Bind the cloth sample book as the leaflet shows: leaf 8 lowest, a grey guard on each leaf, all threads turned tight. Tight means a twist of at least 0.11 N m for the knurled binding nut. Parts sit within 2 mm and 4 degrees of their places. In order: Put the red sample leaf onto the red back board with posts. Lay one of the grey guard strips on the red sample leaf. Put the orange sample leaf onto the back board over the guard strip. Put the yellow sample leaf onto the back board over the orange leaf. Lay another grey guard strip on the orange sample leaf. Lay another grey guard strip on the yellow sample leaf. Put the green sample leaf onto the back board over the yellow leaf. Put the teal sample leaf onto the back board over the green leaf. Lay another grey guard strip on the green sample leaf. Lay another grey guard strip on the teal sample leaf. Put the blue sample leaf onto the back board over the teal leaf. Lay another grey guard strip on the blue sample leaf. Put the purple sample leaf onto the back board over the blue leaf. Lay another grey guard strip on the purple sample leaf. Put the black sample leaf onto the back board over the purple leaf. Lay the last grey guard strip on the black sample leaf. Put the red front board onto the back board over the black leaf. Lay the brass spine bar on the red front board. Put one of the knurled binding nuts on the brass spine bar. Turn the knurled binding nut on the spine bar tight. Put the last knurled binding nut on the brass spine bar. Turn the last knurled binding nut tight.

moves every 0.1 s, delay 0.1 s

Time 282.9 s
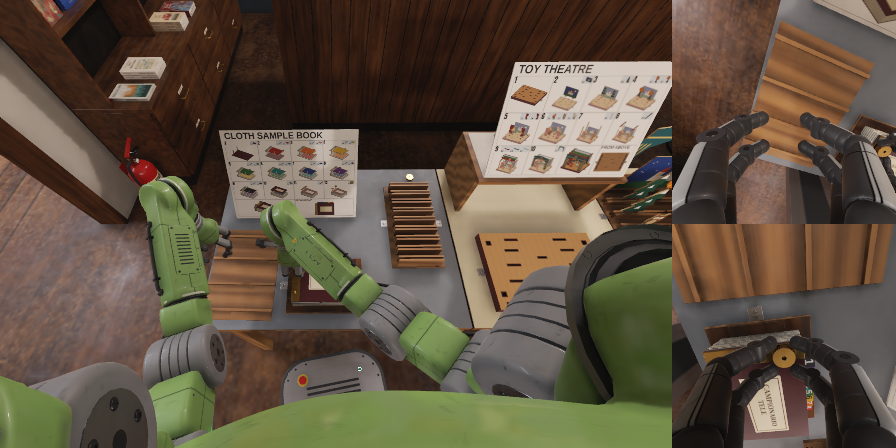C560 R471694328500600500509500600013t519485646i518514646m482515647r482486647e525626274 L416676331500600501595500531034t518525647i518475647m482475647r482525646e442622258 E490560

hold
hold
R500500499
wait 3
R501500499500501500500t500504500i500495500m500495500r500505500
R501500499500502500500
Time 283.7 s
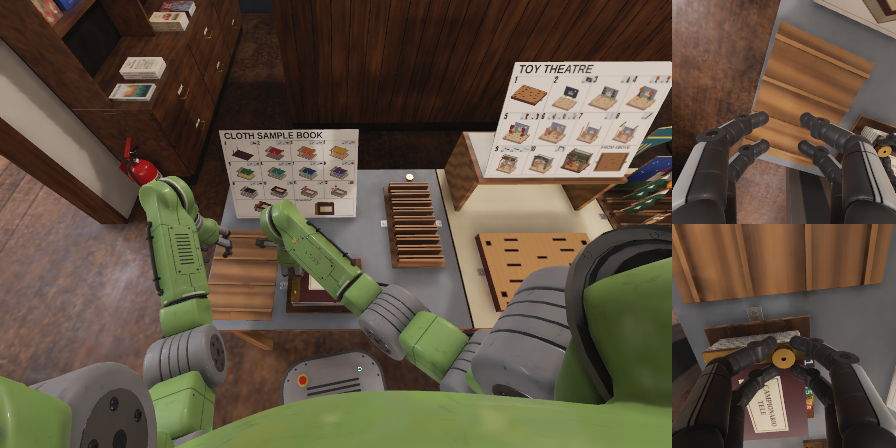C560 R470694328500600500510500600012t519486646i518514647m482514647r482486647e525626274 L416676331500600501595500531034t518525647i518475647m482475647r482525646e442622258 E490560

R501500499500503500500t500504500i500495500m500495500r500505500
R501500499500504500500t500504500i500495500m500495500r500505500
R501500499500506500500t500504500i500495500m500495500r500505500
R501499499500511501500t500504501i500495500m500495500r500505500
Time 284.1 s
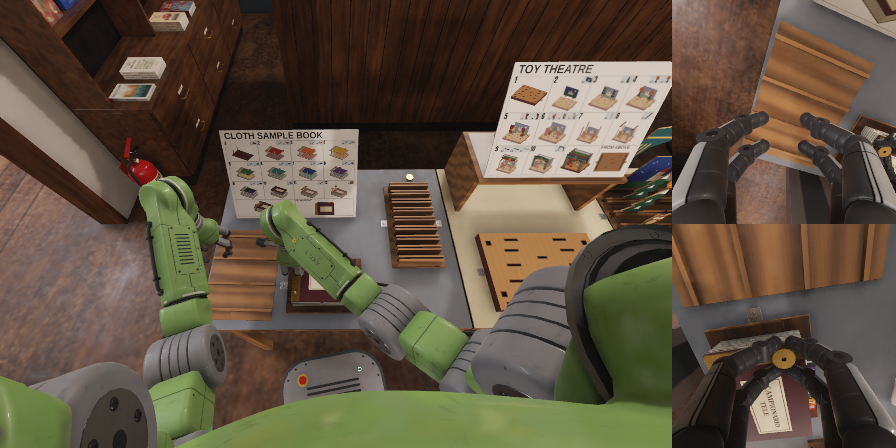C560 R470694328501600500516500599000t519492646i518508647m482508647r482492647e525627274 L416676331500600501595500531034t518525647i518475647m482475647r482525646e442622258 E490560

R501499499501529501500t500504501
R501500499501549500500t500503499i500493497m500493497r500507497
R500500499500560500500t500509495i500485493m500485493r500515493
R501500499500563500500t500513494i500481491m500481491r500518491
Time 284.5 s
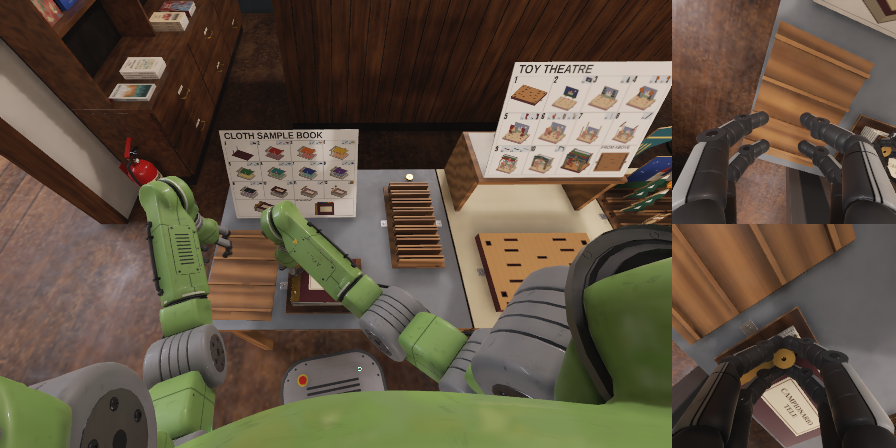C560 R470694328500600500568500573000t519493647i518505647m482507647r482495647e525628274 L416676331500600501595500531034t518525647i518475647m482475647r482525646e442622258 E490560

R501499500500563500500t500515493i500479489m500477488r500521489
R501499499500563500500
R500499499500563500500t499512493i500482490m500479489r500520489
R500499499500563500500t499512494i500483491r500519490
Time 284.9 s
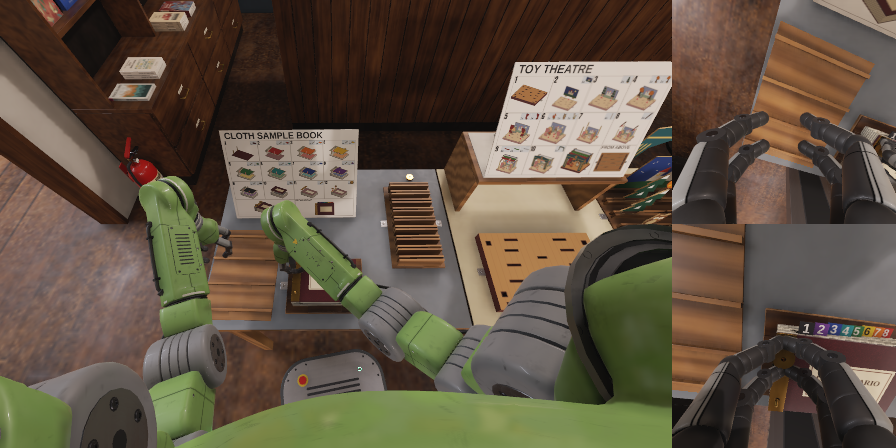C560 R471694328500600500600500493000t519495646i518503646m482506647r482495647e525630274 L416676331500600501595500531034t518525647i518475647m482475647r482525646e442622257 E490560

R500499499500563500500i500482490r500520489
R501499499501563500500t500513494m500478489r500521489
R501499500501563500500t500513493m500478488
R500499500500563500500t500513493i500482490m500479489r500520489
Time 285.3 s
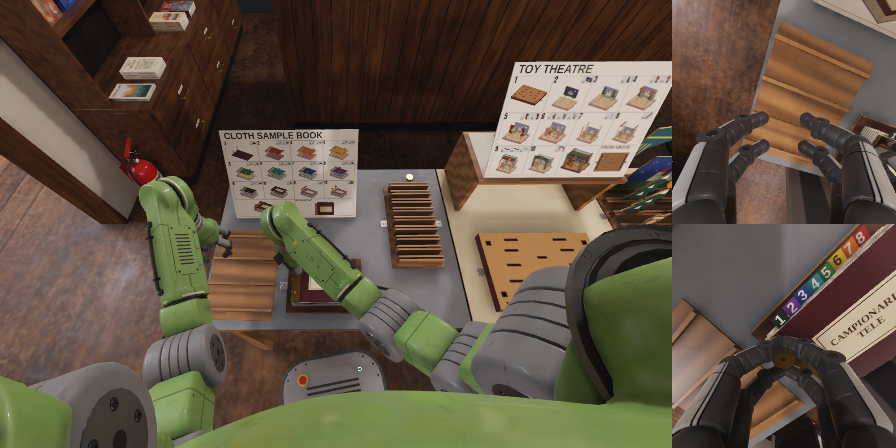C560 R471694328500600500558500418000t519495646i518503646m482506647r482495647e526632273 L416676331500600501595500531034t518525647i518475647m482475647r482525646e442622257 E490560

R500499500500563500500t500511494i500484491m500481490r500518490
R501499500500563500500t499512494i500482491m500479489r500520490
R501499500500563500500t499513493i500482490m500478488r500521489
R501499499500563500500
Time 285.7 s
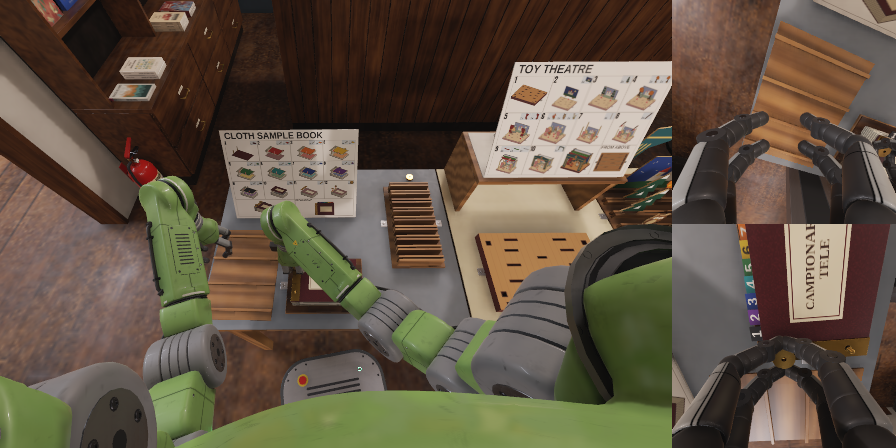C560 R470694328500600500473500404000t519496646i518503646m482506647r482495647e525634274 L416676331500600501595500531034t518525647i518475647m482475647r482525646e442622258 E490560

R501499499500563500500t500512494m500479489r500519489
R501499499500563500500r500520489
R501499500500564500500t500513493i500481489m500478488
R501499499500564500500
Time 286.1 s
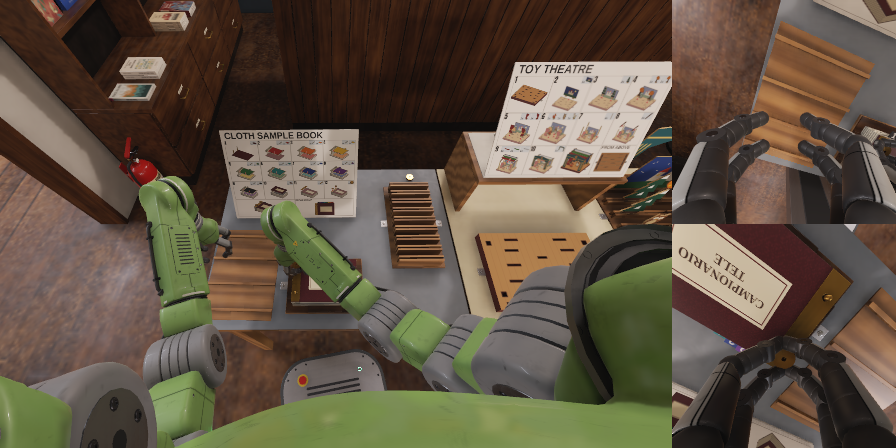C560 R471694328500600500408500461000t519495646i518503646m482506647r482495647e525635274 L416676331500600501595500531034t518525647i518475647m482475647r482525646e442622257 E490560

R501499499500563500500
R501499499500562500500
R501499499500563500500
R501499499501563500500r500521489
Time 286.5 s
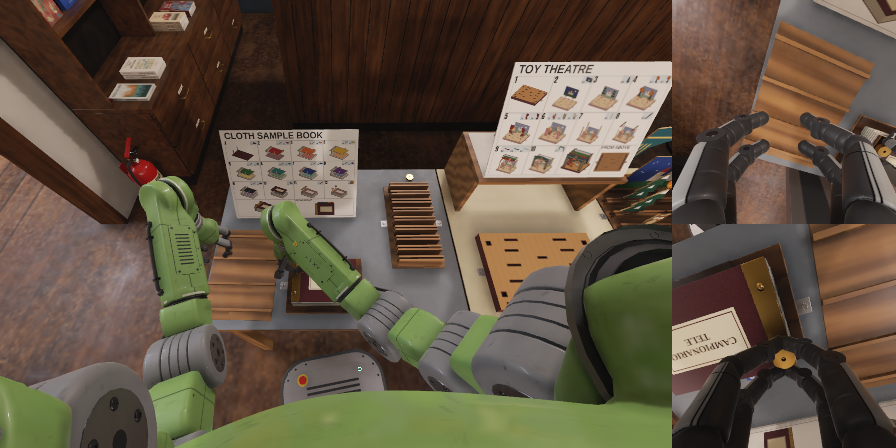C560 R471694328500600500412500547000t519495646i518503646m482506647r482495647e525636274 L416676331500600501595500531034t518525647i518475647m482475647r482525646e442622257 E490560

R501498499501563500500
R501499499500559500500
R501499499500539501500
hold
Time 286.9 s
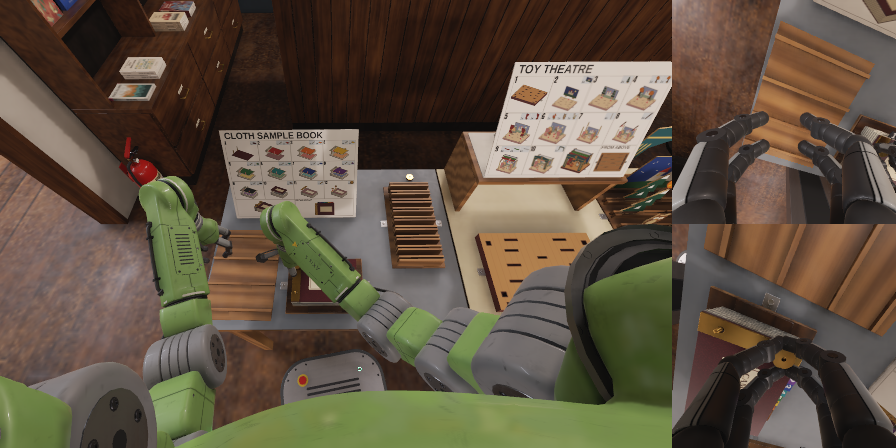C560 R471694328500600500469500595000t519495646i518503646m482506647r482495647e525637274 L416676331500600501595500531034t518525647i518475647m482475647r482525646e442622257 E490560

R501499499500503500500t499511495i500484492m500481491r500518491
Rt499509496i500487494m500484492r500515492
hold
R501499499500499500500
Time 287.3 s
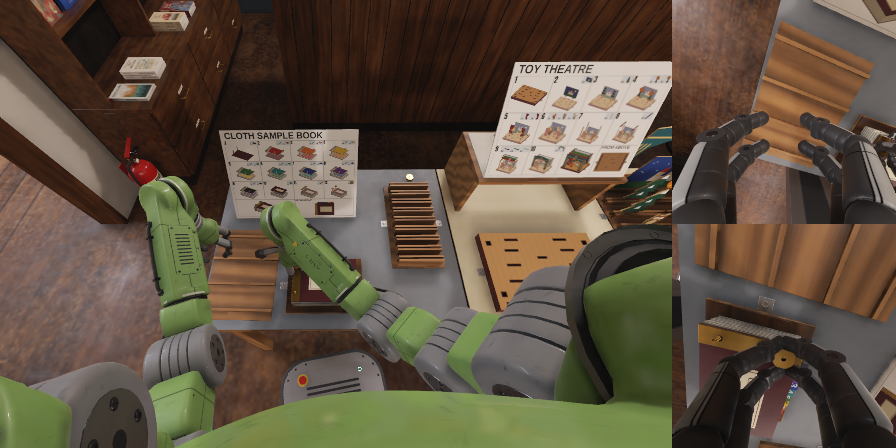C560 R471694328500600500472500596000t519495646i518503646m482506647r482495647e525637274 L416676331500600501595500531034t518525647i518475647m482475647r482525646e442622257 E490560

R501499499500497500500t500505497i500493496m500489495r500509495
R501499499500491500500t500497499i500503499m500500498r500499498
R501499499500472500500t500491500i500511500m500507499r500492499
R501498499500454501500t500490501i500512501m500508499r500492500
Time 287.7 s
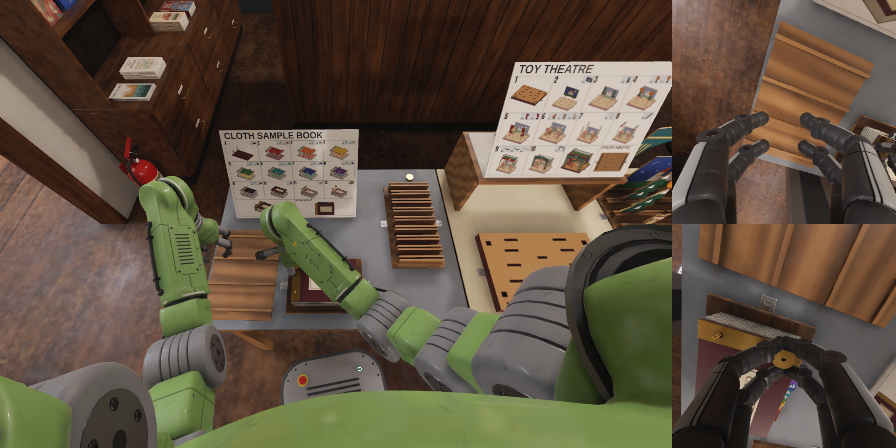C560 R471694328501600500455501589000t519492645i518506645m482507646r482492646e525637274 L416676331500600501595500531034t518525647i518475647m482475647r482525646e442622257 E490560

R501498499500444501500t500491501i500511501m500507500r500493500
R501500499500441500500t500497501i500505501r500496501
R501500500500441500500t500500501i500501500
R501500500500441500500t500501500i500499500
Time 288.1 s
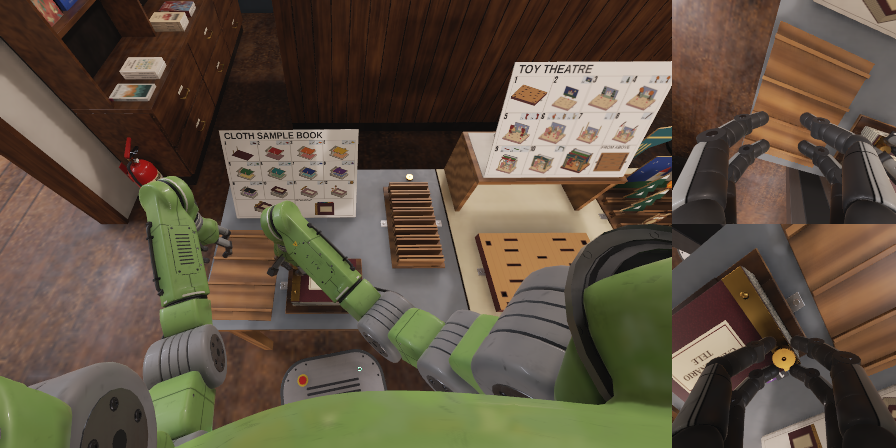C560 R470694328500600500404500529015t519485647i518515647m482514646r482486647e525636274 L416676331500600501595500531034t518525647i518475647m482475647r482525646e442622258 E490560

R501499500500441500500
R501500499500441500500
R500499499500441500500
R501499498500441500500
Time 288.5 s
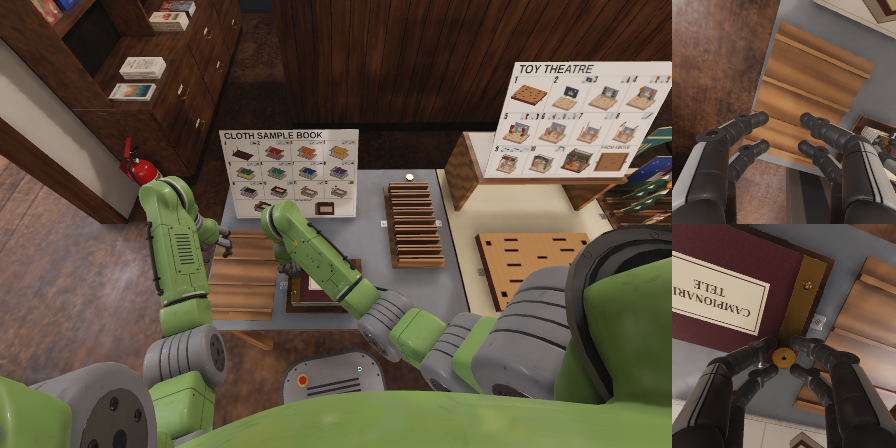C560 R471694328500600500414500449013t519485647i518514646m482514646r482485647e525635274 L416676331500600501595500531034t518525647i518475647m482475647r482525646e442622257 E490560

R501499499500441500500
R501500499500441500500
R501500499500441500500
R501499499500441500500e500493500 Le500501501
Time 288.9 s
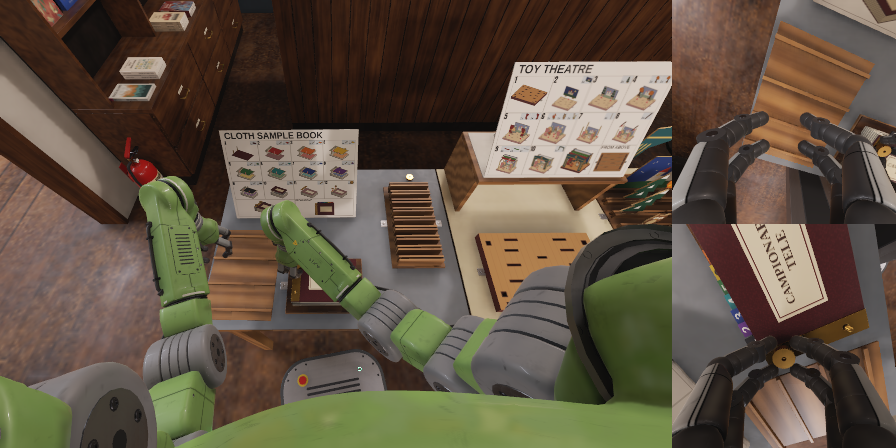C560 R471694328500600500481500402013t519485647i518514646m482514646r482485647e525634274 L416676331500600501595500531034t518525647i518475647m482475647r482525646e442622258 E490560

R501499500500441500500
R501499499500441500500
R501500499500441501500
R500499499500441501500
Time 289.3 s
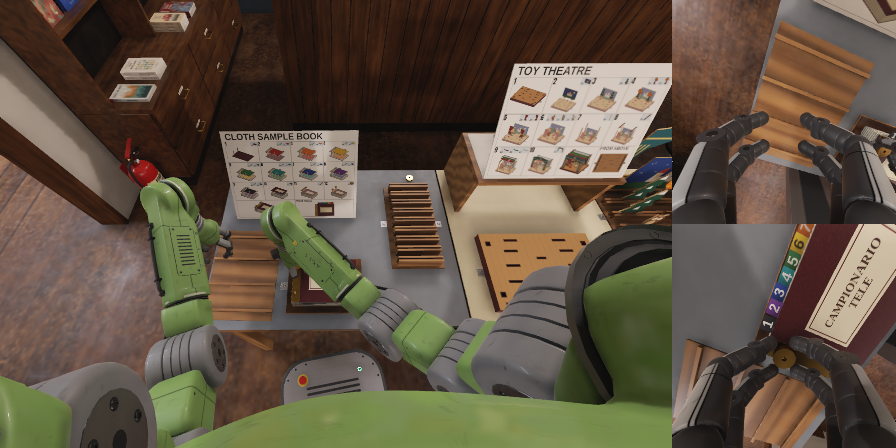C560 R471695328500600500560500420013t519485647i518514646m482514646r482485647e525632274 L416677331500600501595500531034t518525647i518475647m482475647r482525646e442623258 E490560

R501499500500441500500
R501499499501441500500
R501500499500441500500
R501499499500441500500
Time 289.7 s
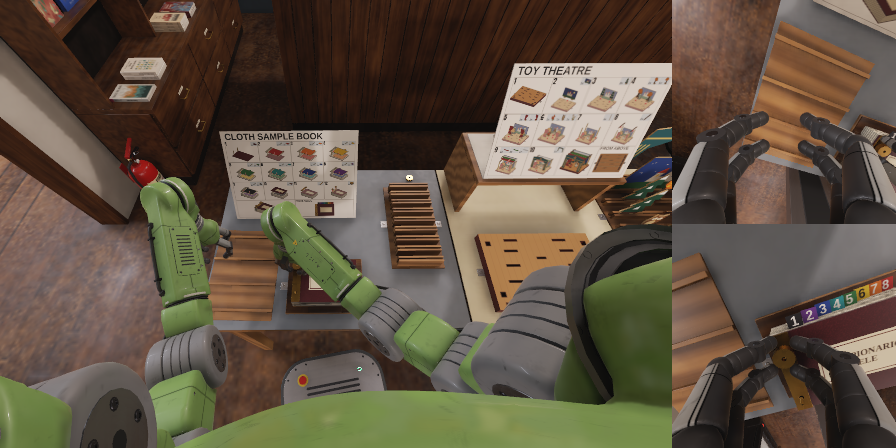C560 R470695328500600500600500491013t519485647i518514646m482514646r482485647e525631274 L416677331500600501595500531034t518525647i518475647m482475647r482525646e442623258 E490560

R501499499500441500500
R501500499500441500500
R500499499500441500500
R500499499500441501500
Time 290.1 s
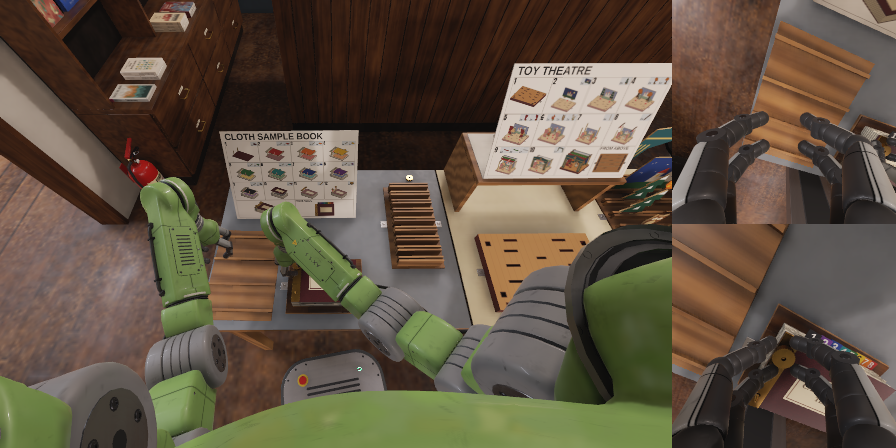C560 R470695328501600500574499568013t519485647i518514646m482514646r482485647e525629274 L416677331500600501595500531034t518525647i518475647m482475647r482525646e442623258 E490560

R501500499500441500500
R502500500500445500500
R501499500500465500500
R501499499500486500500
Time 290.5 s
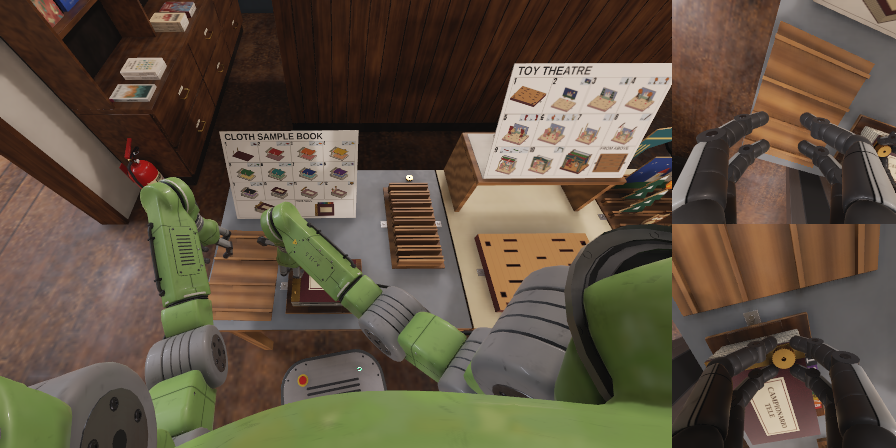C560 R471695328500600500512500599013t519485647i518514646m482514646r482485647e525628274 L416677331500600501595500531034t518525647i518475647m482475647r482525646e442623258 E490560

hold
hold
R501500499500501500500t500503500i500498500m500498500r500503500
R501500500500502500500t500505500i500495500m500496500r500506500
R501500500500504500500t500505500
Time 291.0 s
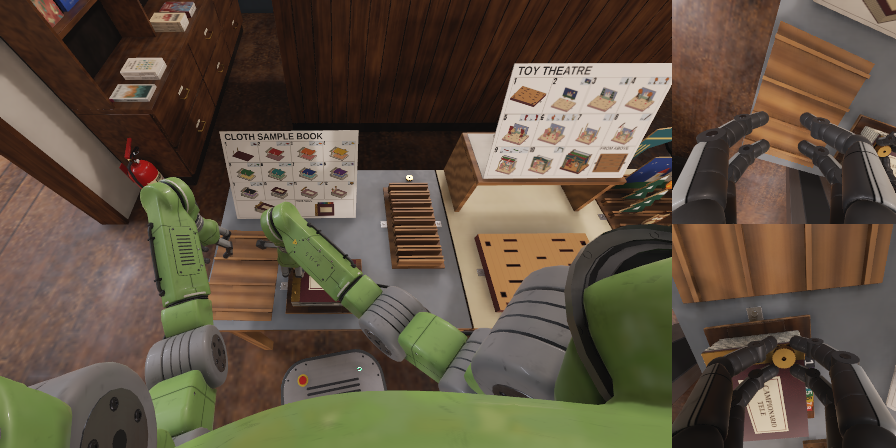C560 R471695328500600500510500600011t519487647i518513646m482514646r482486647e525628274 L416677331500600501595500531034t518525647i518475647m482475647r482525646e442623258 E490560

R500499499500505500500t500505500i500495500m500496500r500506499
R500499499500506500500t500505500i500495500m500496500r500506499
R501499499500510501500t500505500i500495500m500496500r500505500
R501499500500529501500i500495500m500495500
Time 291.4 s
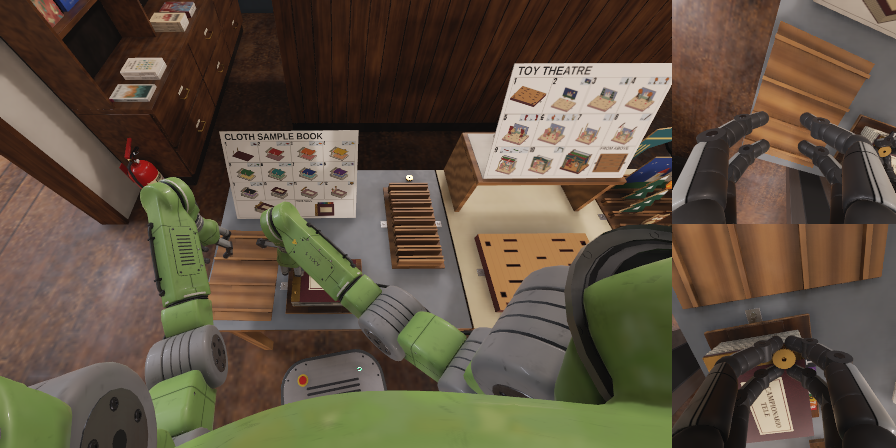C560 R470695328501600500518500598000t519493647i518508647m482509646r482492647e525628274 L416677331500600501595500531034t518525647i518475647m482475647r482525646e442623258 E490560

R501500499500549500500t500501499i500498499m500499499r500502499
R501500499500560500500t500507496i500490495m500491496r500510495
R501500499500563500500t500513494i500483491m500484492r500516491
R501499500500563500500t500516493i500479489m500480490r500520489
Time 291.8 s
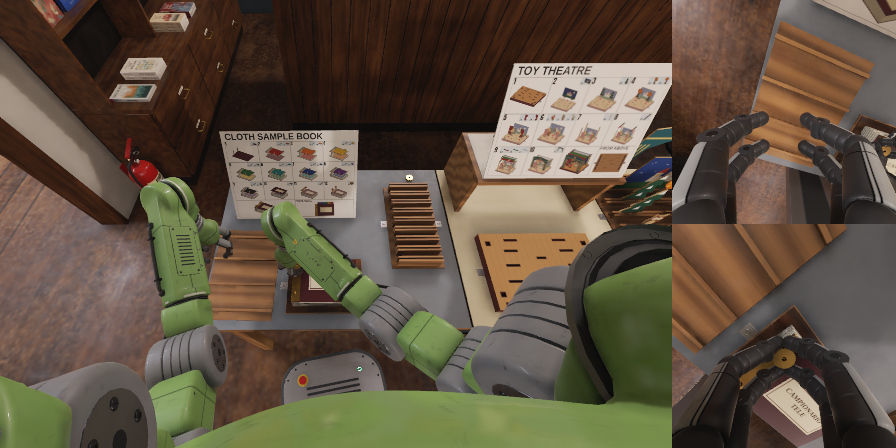C560 R470695328500600500576500566000t519494646i518506646m482507646r482495646e525630274 L416677331500600501595500531034t518525647i518475647m482475647r482525646e442623258 E490560

R501499499500563500500
R501499500501563500500r500517491
R501499500501563500500
R501499500500563500500
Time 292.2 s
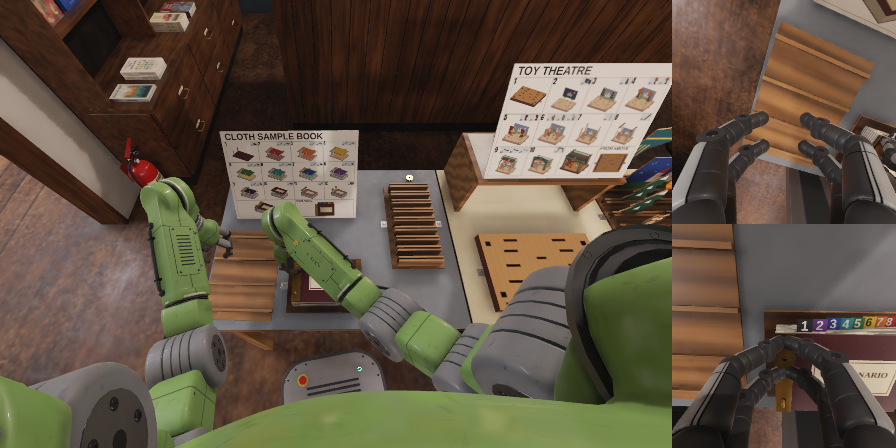C560 R471695328500600500598500482000t519495647i518506646m482505645r482498645e526632274 L416677331500600501595500531034t518525647i518475647m482475647r482525646e442623258 E490560

R501499499500563500500
R501499499500563500500
R501499499500563500500
R501499499500563500500
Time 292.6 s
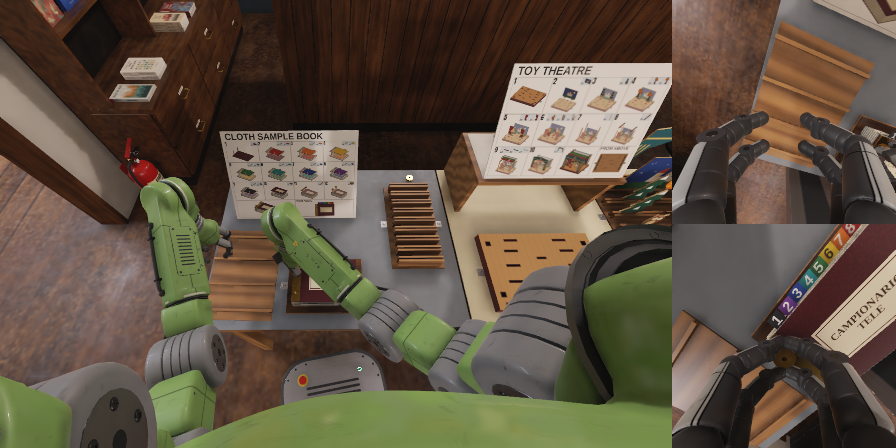C560 R471695328500600500548500412000t519495647i518506646m482505646r482498645e526633273 L416677331500600501595500531034t518525647i518475647m482475647r482525646e442623257 E490560

R501499499500563500500
R501499499500563500500
R501499499500563500500
R501499499500563500500
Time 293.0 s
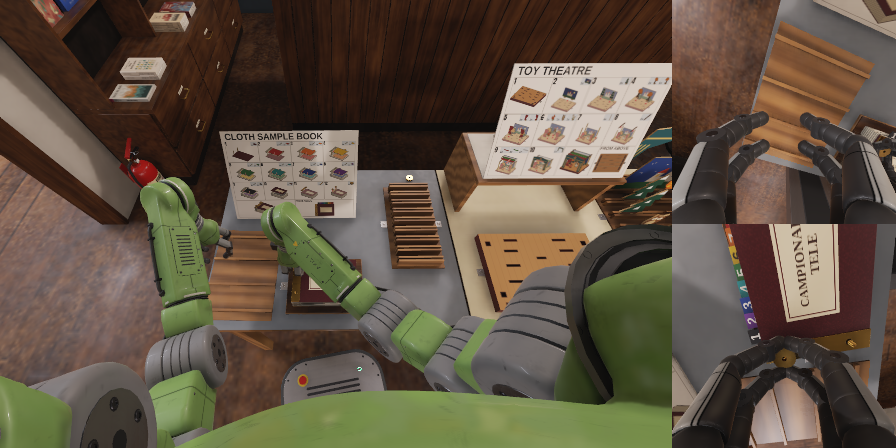C560 R471695328500600500462500407000t519495647i518506646m482505646r482498645e525635274 L416677331500600501595500531034t518525647i518475647m482475647r482525646e442623257 E490560

R501499499500564500500
R500499499500564500500
R500499499500563500500
R501499499501563500500
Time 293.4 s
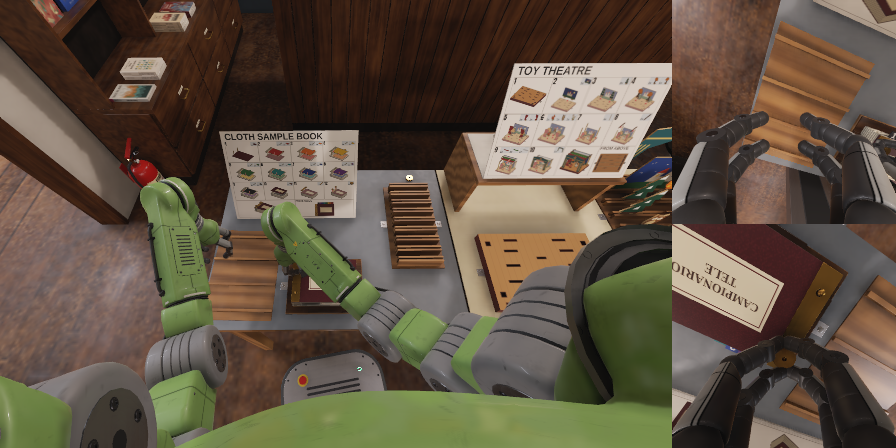C560 R470695328500600500404500472000t519497646i518504646m482507646r482498645e525636274 L416677331500600501595500531034t518525647i518475647m482475647r482525646e442623257 E490560

R501499499500563500500m500480490
R501499499500563501500m500481490r500514492
R502500499500563500500t499512493i500484491m500481490r500513493
R502500499500563500500t499513493i500484492m500481490
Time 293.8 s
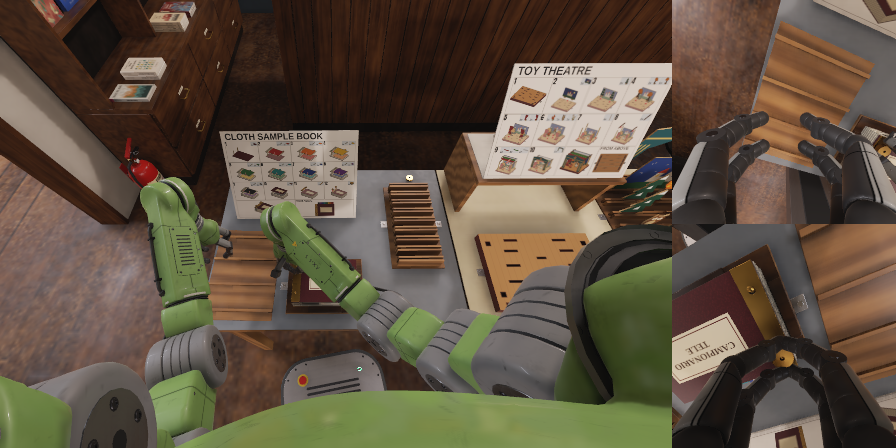C560 R470695328500600500417500556000t519495647i518503645m482508647r482500644e525637274 L416677331500600501595500531034t518525647i518475647m482475647r482525646e442623257 E490560

R501500498500560500500t499515492i500482491m500478489r500514493
R502500497500539500500
R502500497500516500500
hold
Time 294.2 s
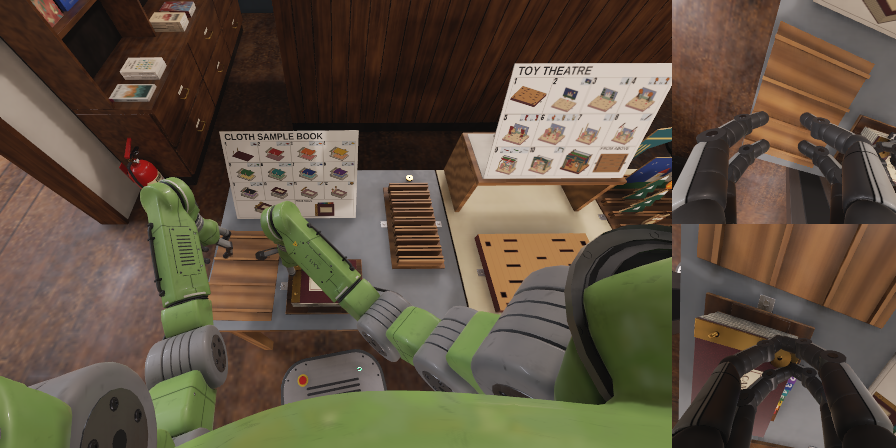C560 R470695328500600500471500596000t519494647i518502645m482511648r482503643e525637274 L416677330500600501595500531034t518525647i518475647m482475647r482525646e442623257 E490560

hold
R501499499500500500500t499516492i500484491m500476488r500511494
Rt499516492i500483491
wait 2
R501499499
hold
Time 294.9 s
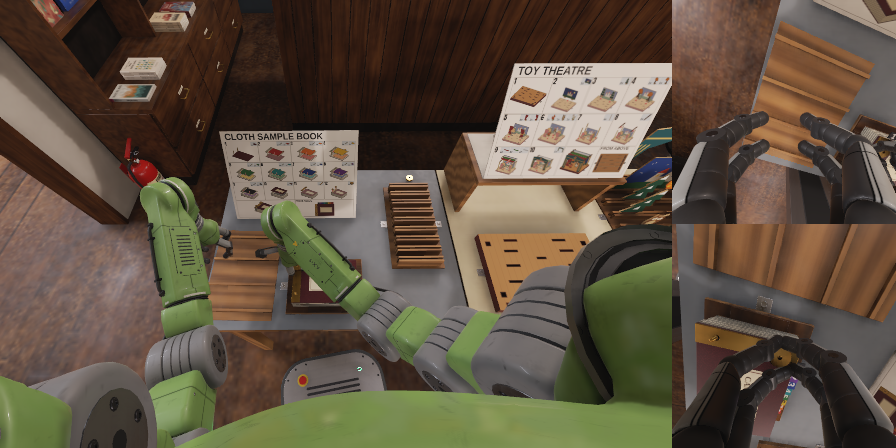C560 R470695329500600500472500596000t520493648i518503645m482511648r482502643e525637274 L416677330500600501595500531034t518525647i518475647m482475647r482525646e442623257 E490560

Ri500483491
Rt499515492i500484491m500477488r500510493
Rt499514492m500478488
R501500498500499500500t499510493i500489493m500482490r500505495
R501501497500497500500t499497497i500504498m500497496r500491500
R501501496500495500500t499484499i500519501m500512499r500477503
R501500496500493500500t499481500i500523502m500517500r500473504
R501499497500488500500t499483501i500519503m500514501r500475505
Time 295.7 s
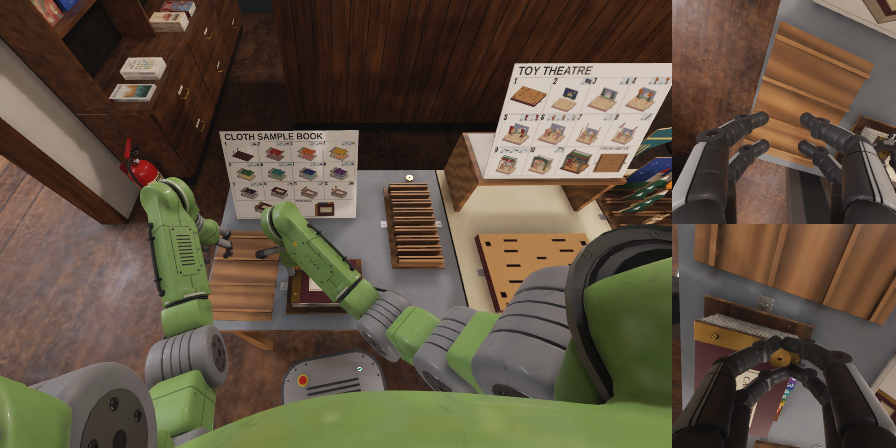C560 R471695328500600500467500594013t519484646i518512645m482515646r482491643e525637273 L416677330500600501595500531034t518525647i518475647m482475647r482525646e442623257 E490560

R500498499500481500500t500494500i500509501m500507501r500487502
R501499501500474500500t500500501i500502500r500497501
R503499503500468500500t500502500r500501500
R504499506500468500500t500502500i500499500m500499500r500502500
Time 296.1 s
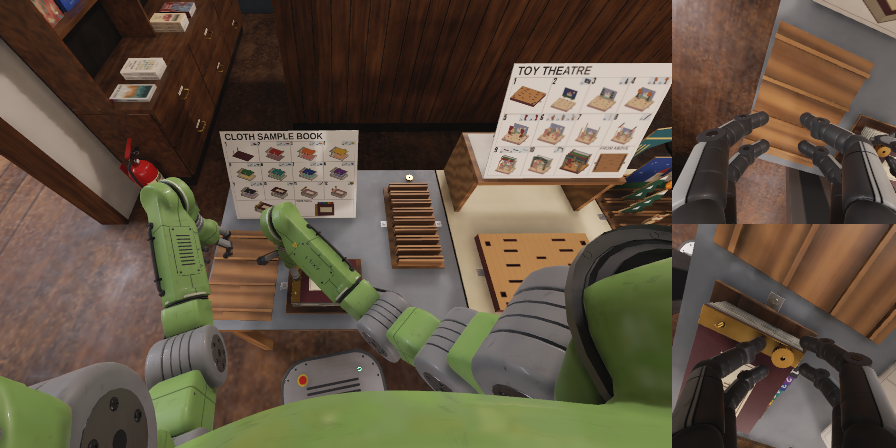C560 R471695328500600500441500581035t518474647i518525646m482526647r482473646e525637274 L416677331500600501595500531034t518525647i518475647m482475647r482525646e442623258 E490560

R505499508500471500500r500502500
R505500507500478500500
R505499506500484500500t500501500
R503499503500490500500i500499500m500499499r500501500
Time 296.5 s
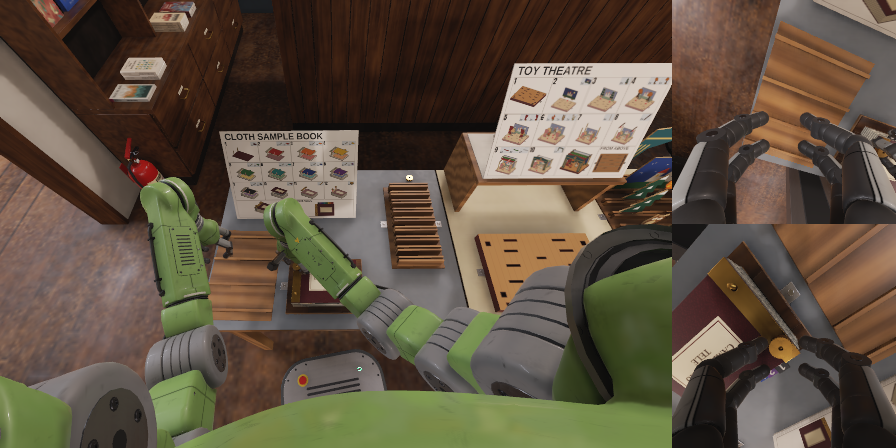C560 R472695331500600500415500553033t518475646i518525646m482525647r482475646e525636275 L416677331500600501595500531034t518525647i518475647m482475647r482525646e442623257 E490560

Rt500501500
Rm500499500
hold
hold
Rt500504500i500495500m500495500r500504500
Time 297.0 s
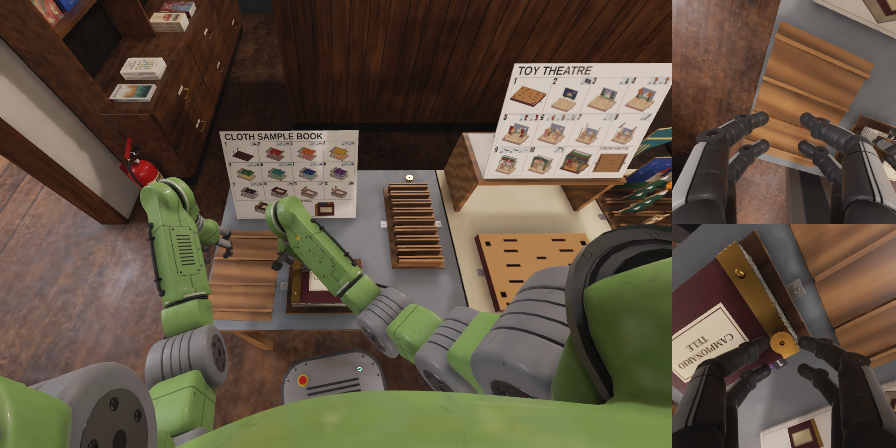C560 R473695332501600500412501548031t518476646i518524646m482524647r482476646e525636276 L416677331500600501595500531034t518525647i518475647m482475647r482525646e442623257 E490560

hold
Rt500504500m500495500r500504500
Rt500499500i500495500m500495500r500504500
Rt500499500i500495500m500495500r500504500
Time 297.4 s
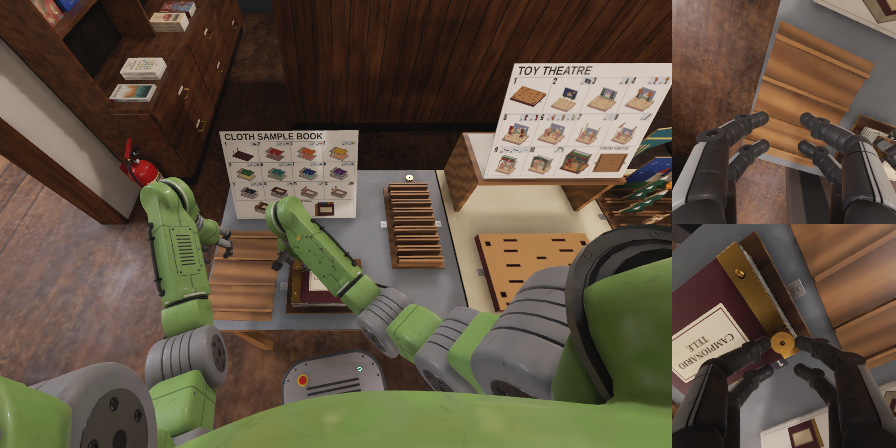C560 R473695332501600500412501548024t518479647i518519647m482518647r482480646e525636276 L416677331500600501595500531034t518525647i518475647m482475647r482525646e442623258 E490560

Ri500501500m500495500r500504500
Ri500501500m500495500r500504500
Rm500495500r500504500
Rm500495500r500504500
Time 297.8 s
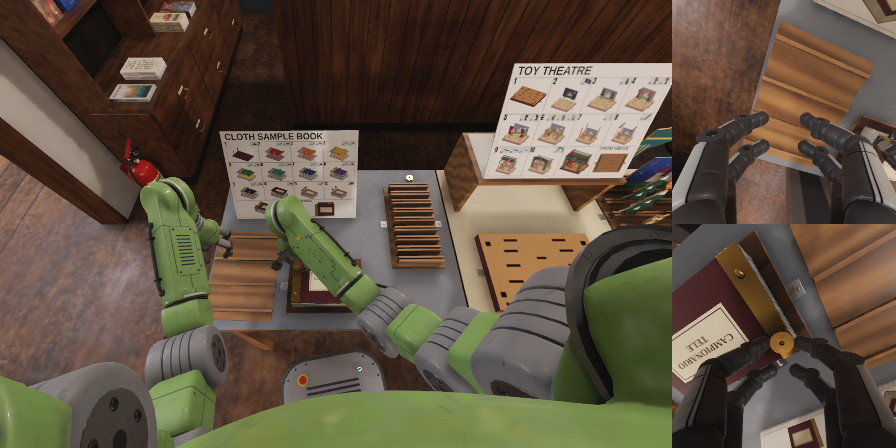C560 R473695332501600500412501548025t518478647i518519647m482512647r482485646e525636276 L416677331500600501595500531034t518525647i518475647m482475647r482525646e442623257 E490560

Rm500495500r500504500
Rm500495500r500504500
Rm500495500r500504500
Rm500496500r500504500
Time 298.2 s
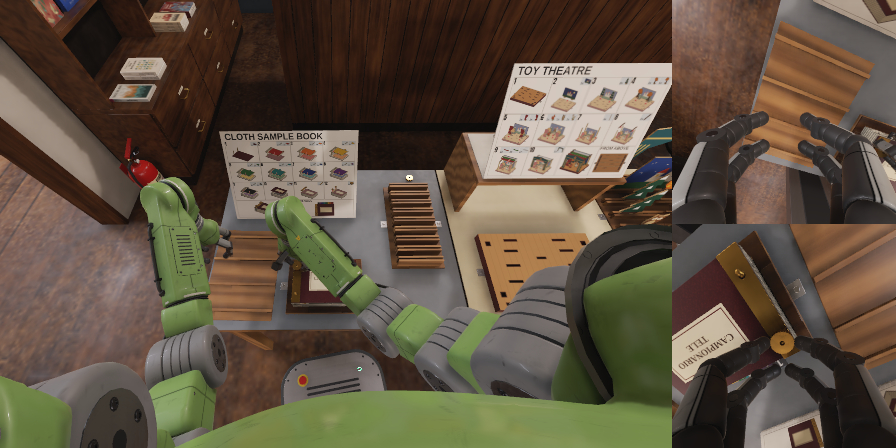C560 R473695332501600500412501548025t518478647i518519647m482507647r482490646e525636276 L416677331500600501595500531034t518525647i518475647m482475647r482525646e442623257 E490560

Rr500504500
Rr500505500
Rt500502499i500497499m500497498r500502499
Rt500512496i500483494m500483491r500515492
Rt500521492i500471486m500471482r500527484
Rt500525489i500465481m500466476r500533478
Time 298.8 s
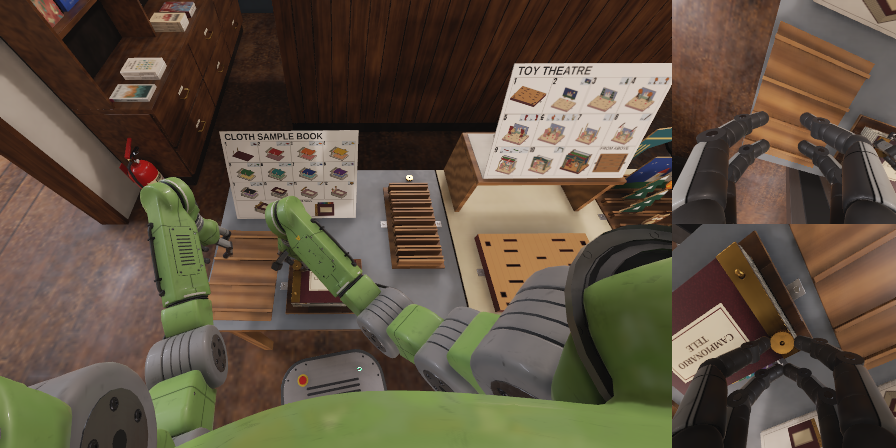C560 R473695332501600500412501548020t518480646i518517646m482504646r482493646e525636276 L416677331500600501595500531034t518525647i518475647m482475647r482525646e442623257 E490560

Rm500467477r500532479
R501499498500501501500m500467477
R502499498500503501500i500467482r500532479
R502499498500503500500
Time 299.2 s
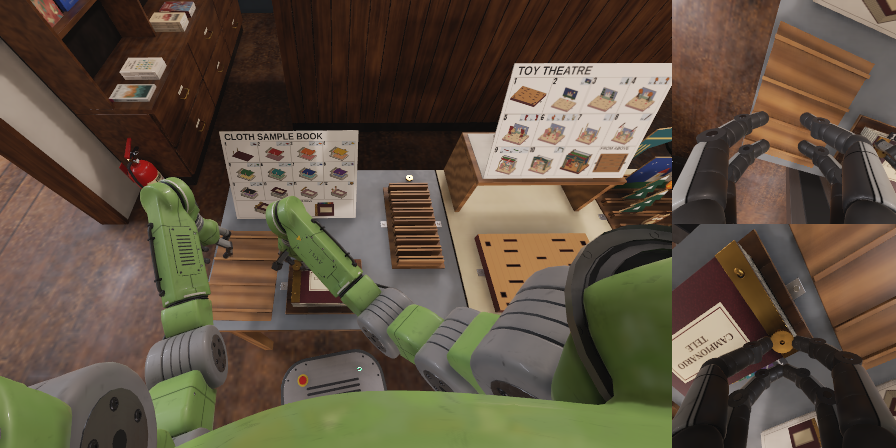C560 R473695332500600500413500550019t518481646i518516646m482503646r482493646e526636275 L416677330500600501595500531034t518525647i518475647m482475647r482525646e442623257 E490560

hold
hold
R501499498500502500500
R502499497500509500500
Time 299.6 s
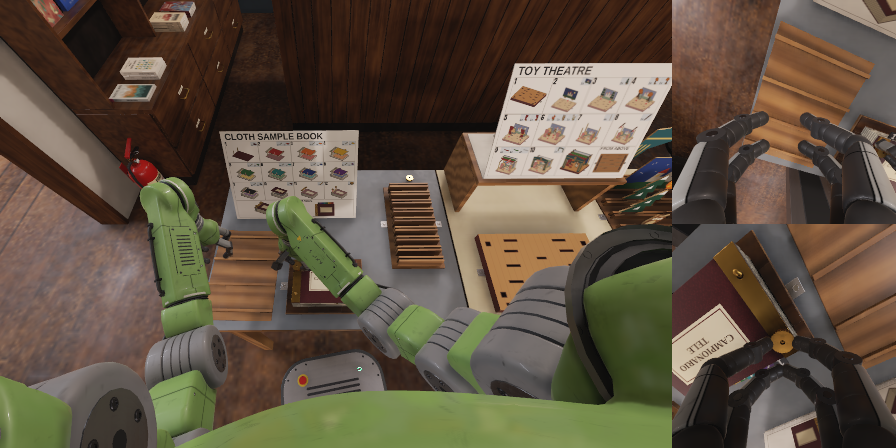C560 R473695332501600500414500552019t518482646i518516646m482503646r482493646e526636275 L416677330500600501595500531034t518525647i518475647m482475647r482525646e442623257 E490560

R503499497500514500500
R503499497500510501500
R502499498500504500500
R502499499500501500500
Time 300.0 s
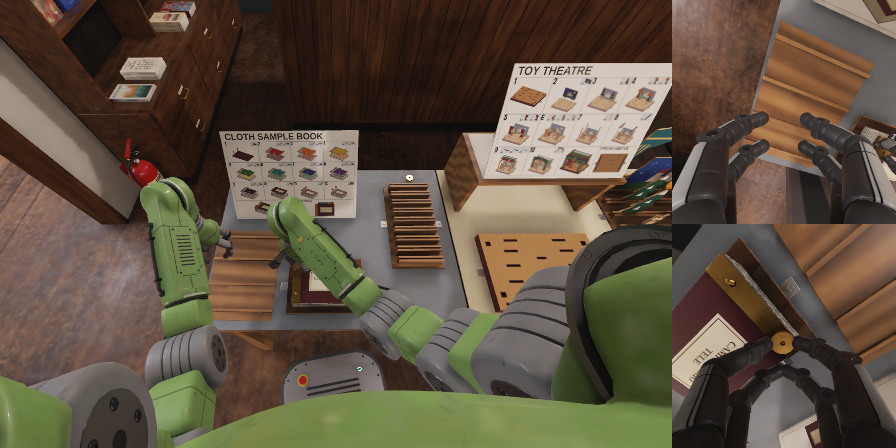C560 R474695331500600500422500562019t518482646i518516646m482503646r482493646e526637275 L416677330500600501595500531034t518525647i518475647m482475647r482525646e442623257 E490560

hold
R502499499500502500500
R502499498500508500500
R503499498500514500500
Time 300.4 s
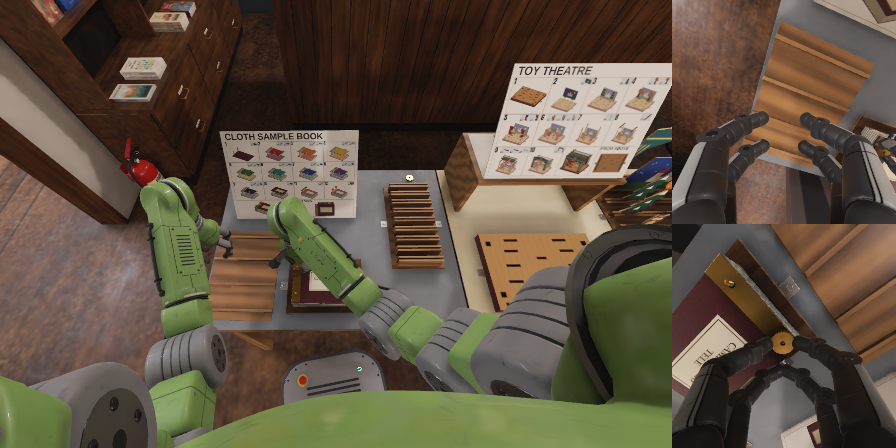C560 R474695331500600500425500566019t518482646i518516646m482503646r482493646e526637275 L416677330500600501595500531034t518525647i518475647m482475647r482525646e442623257 E490560

R503499498500511500500t501520491i499470485m500471481r500528482
Rt501522490i499468483m500469479r500531480
Ri499466482m500467478r500532479
Rt501523489m500467477
Rt500516493i499475488m500476485r500524486
Rt500505499i500492498m500492497r500508497
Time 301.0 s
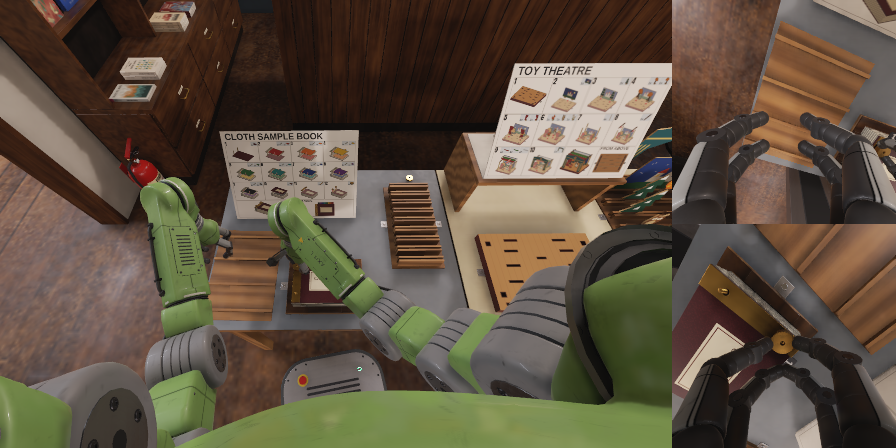C560 R474695331500600500431500572019t518481646i518517646m482503646r482493646e527637274 L416677330500600501595500531034t518525647i518475647m482475647r482525646e442623257 E490560

R501498499t500499500i500501500m500501500r500499500
Rt500499500i500501500m500501500r500499500
R501498499t500498499i500501499m500501499r500499499
R501498499t500498499i500501499m500502499r500498499
R501496499t500494500i500505500m500508500r500492500
